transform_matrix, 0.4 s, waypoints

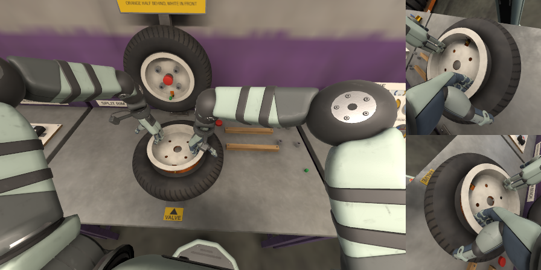R 438 56 165, -9 -47 -88, 21 85 -48, 71, tips 13 -2 104, 18 81 105, 3 81 105, -10 81 102. L 482 300 166, 5 48 -88, 8 87 48, 70, tips 13 2 105, 18 -81 105, 3 -81 105, -10 -81 102. Base. Camera 133 15 638, 64 10 -76, 16 -99 0
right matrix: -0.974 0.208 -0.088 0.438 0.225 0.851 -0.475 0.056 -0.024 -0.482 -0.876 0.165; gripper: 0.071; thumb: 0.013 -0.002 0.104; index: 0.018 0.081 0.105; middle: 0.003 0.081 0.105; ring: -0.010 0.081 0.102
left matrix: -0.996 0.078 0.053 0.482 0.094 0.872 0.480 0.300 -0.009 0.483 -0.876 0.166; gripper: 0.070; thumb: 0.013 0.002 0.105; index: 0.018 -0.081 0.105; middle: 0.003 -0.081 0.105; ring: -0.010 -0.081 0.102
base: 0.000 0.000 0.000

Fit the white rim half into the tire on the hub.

right matrix: -0.972 0.221 -0.082 0.436 0.232 0.837 -0.496 0.045 -0.041 -0.501 -0.864 0.157; gripper: 0.055; index: 0.017 0.065 0.106; middle: 0.004 0.070 0.105; ring: -0.010 0.074 0.103
left matrix: -0.997 0.053 0.063 0.483 0.077 0.863 0.499 0.306 -0.028 0.502 -0.864 0.161; gripper: 0.055; index: 0.017 -0.069 0.106; middle: 0.004 -0.070 0.104; ring: -0.011 -0.070 0.102
